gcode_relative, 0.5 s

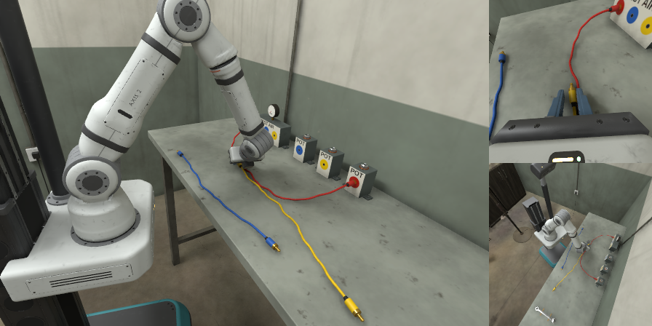R 473 225 25, -4 75 -66, 100 5 -1, 23. Base. Camera 242 -630 494, 25 85 -47, 97 -26 5

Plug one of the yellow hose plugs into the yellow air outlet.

G91 G1 X-4.2 Y0.5 Z-6.9
